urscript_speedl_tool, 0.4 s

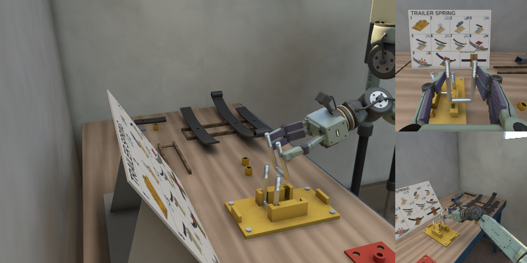R 179 375 783, -92 30 -26, -27 0 96, 66. Base. Camera 515, -1 39 92, 100 3 0

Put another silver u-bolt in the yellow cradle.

speedl(in_tool([-0.035, -0.102, -0.046, 0.00, 0.64, 0.00]), a=5)
rq_move(136)
set_base([0.000, 0.000, 0.000])
